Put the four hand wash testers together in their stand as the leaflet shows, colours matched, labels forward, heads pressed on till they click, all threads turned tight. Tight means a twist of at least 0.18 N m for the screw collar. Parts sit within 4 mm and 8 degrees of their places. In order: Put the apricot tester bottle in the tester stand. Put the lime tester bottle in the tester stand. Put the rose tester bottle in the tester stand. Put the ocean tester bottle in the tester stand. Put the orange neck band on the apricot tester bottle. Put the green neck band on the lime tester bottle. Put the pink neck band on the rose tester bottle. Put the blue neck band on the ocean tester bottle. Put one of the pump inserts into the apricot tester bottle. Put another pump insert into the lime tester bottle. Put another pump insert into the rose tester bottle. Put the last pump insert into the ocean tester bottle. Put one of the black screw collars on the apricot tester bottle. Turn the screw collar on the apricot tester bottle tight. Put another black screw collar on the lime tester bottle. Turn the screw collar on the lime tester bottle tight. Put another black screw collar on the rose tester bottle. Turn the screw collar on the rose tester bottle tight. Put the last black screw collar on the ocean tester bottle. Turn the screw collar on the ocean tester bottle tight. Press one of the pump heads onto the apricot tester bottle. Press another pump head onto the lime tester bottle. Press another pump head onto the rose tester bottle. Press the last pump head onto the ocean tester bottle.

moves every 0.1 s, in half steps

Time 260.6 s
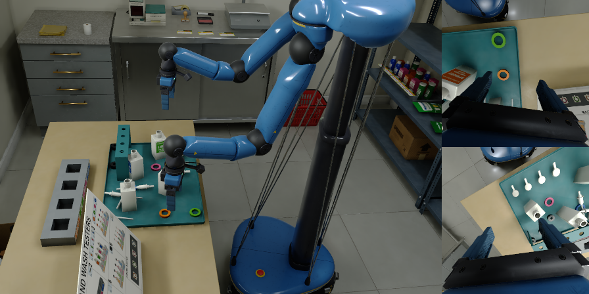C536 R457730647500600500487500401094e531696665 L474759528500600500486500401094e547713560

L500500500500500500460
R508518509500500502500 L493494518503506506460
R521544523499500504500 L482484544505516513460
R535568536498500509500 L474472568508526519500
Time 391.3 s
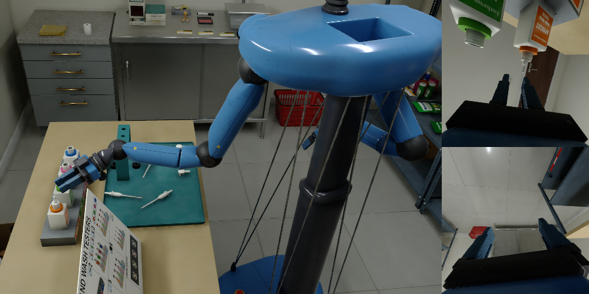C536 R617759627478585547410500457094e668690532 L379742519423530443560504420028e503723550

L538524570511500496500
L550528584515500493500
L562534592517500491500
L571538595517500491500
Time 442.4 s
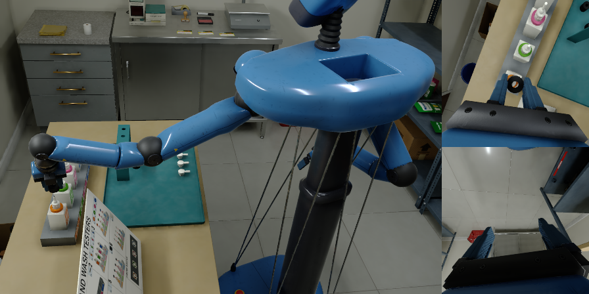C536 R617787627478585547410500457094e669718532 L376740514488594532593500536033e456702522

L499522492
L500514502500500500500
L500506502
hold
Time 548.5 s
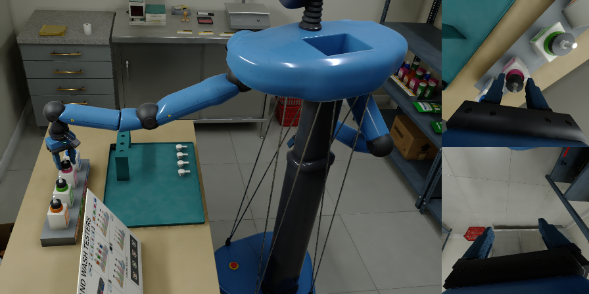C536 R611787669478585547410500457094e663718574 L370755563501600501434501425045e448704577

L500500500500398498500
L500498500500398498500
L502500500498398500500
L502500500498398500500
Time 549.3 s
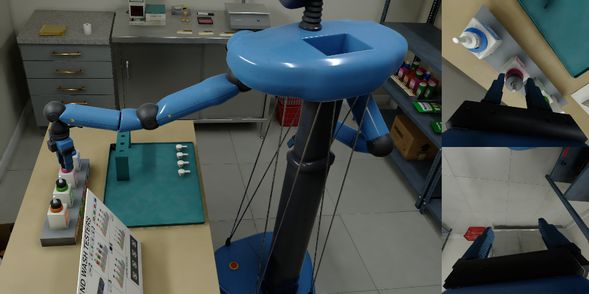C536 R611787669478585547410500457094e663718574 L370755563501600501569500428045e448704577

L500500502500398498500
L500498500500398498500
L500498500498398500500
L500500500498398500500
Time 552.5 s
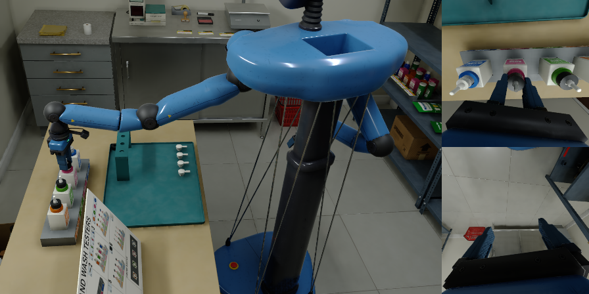C536 R611787669478585547410500457094e663718574 L370755563501600501481501402033e448704577

L502500502504604501500
L502500502504602499500
L502500500502602500500
L502500502502602500500
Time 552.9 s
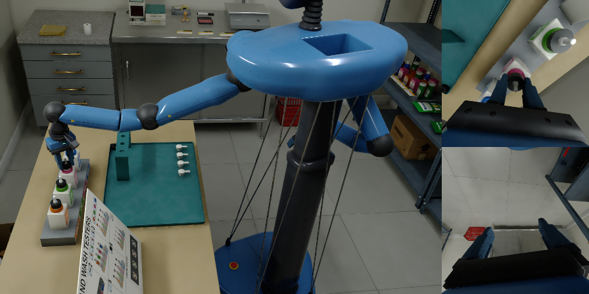C536 R611787669478585547410500457094e663718574 L370755563501600501417501445033e448704577

L502500502502602500500
L502500502502602500500
L502500500502602500500
L502500500502602500500
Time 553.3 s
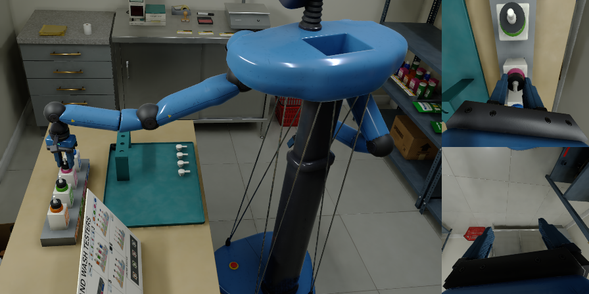C536 R611787669478585547410500457094e663718574 L370755563501600501402501520033e448704577

L502500500502602500500
L502500500502602500500
L502500500502604500500
L502500500500580500500
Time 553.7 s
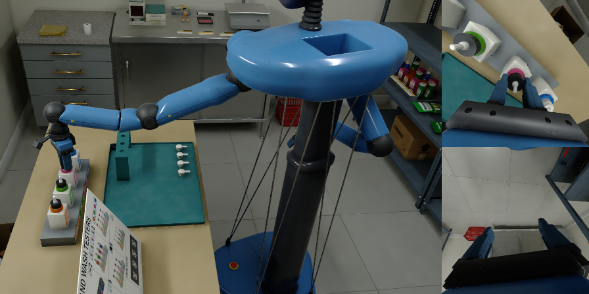C536 R611787669478585547410500457094e663718574 L370755563502600501446500584033e447703577

L500500500500536500500
hold
hold
L502500500500500500512
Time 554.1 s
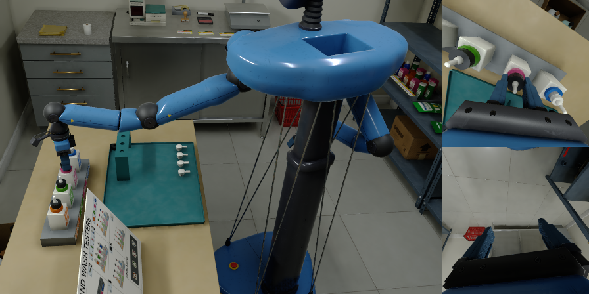C536 R611787669478585547410500457094e663718574 L370755563502600501460500591033e447703577

hold
hold
L500498500
L500498500500492500500
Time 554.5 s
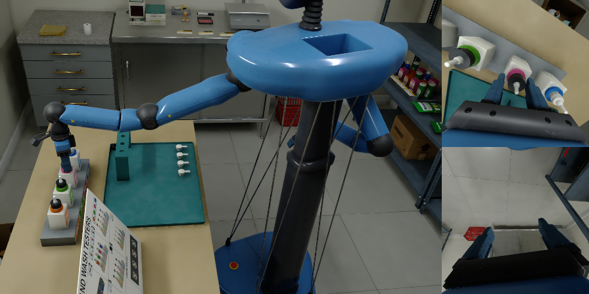C536 R611787669478585547410500457094e663718574 L370755563502600501460500592045e447704577

L500498500500456500500
L500500500498418500500
L500500500498402498500
L500500500498398498500
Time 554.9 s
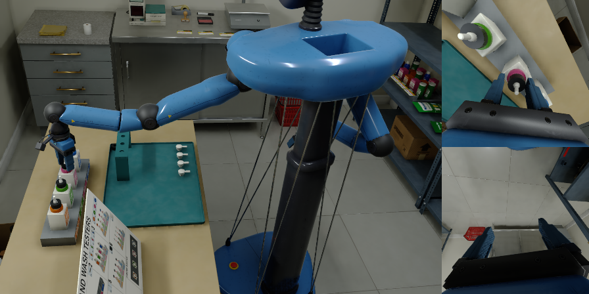C536 R611787669478585547410500457094e663718574 L370756563502600501419501559045e448704577

L500498500498398498500
L500500500498398498500
L500498500498398500500
L500498500498398500500
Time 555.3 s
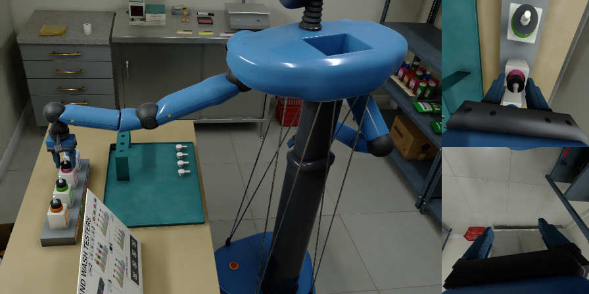C536 R611787669478585547410500457094e663718574 L370755563502600501401502484045e447704577

L500500500498398498500
L500500500498398498500
L500500502498398500500
L500500500498398500500
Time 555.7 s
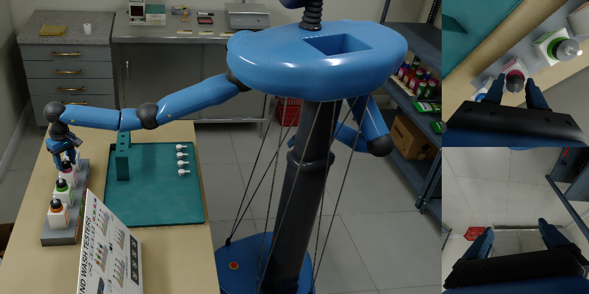C536 R611787669478585547410500457094e663718574 L370755563502600500442501418045e447704577

L500500500500398498500
L500498500500398498500
L502498500498398498500
L502500500498398500500
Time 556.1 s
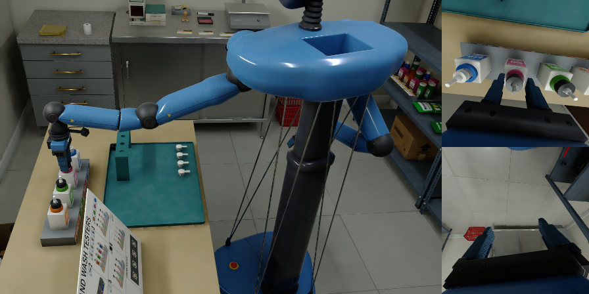C536 R611787669478585547410500457094e663718574 L370755563502600501517500402045e447703577

L500500500498398500500
L500500500498398498500
L500498500498398498500
L500500500498400500500
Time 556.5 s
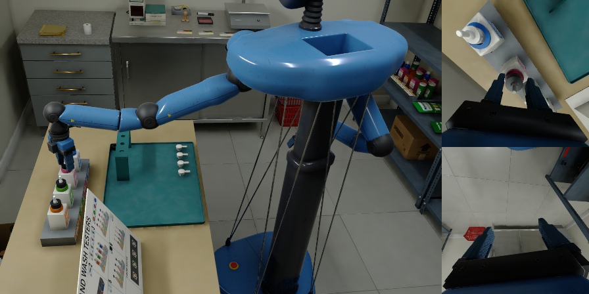C536 R611787669478585547410500457094e663718574 L370755563502600500582498443045e447703577

L500500500498398500500
L500500500500398498500
L500498500500398498500
L500498500498398500500
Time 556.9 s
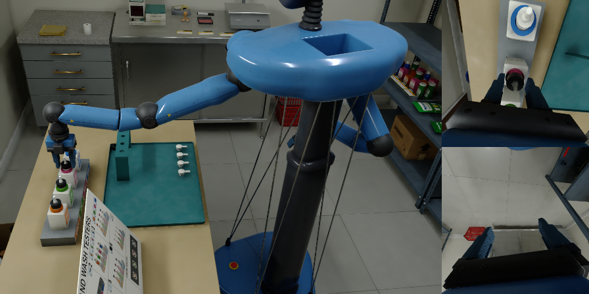C536 R611787669478585547410500457094e663718574 L370755563502600501600497508045e447703576

L500500500496398501500
L500500500498406498500
L500500502500442498500
L500498500500480500500
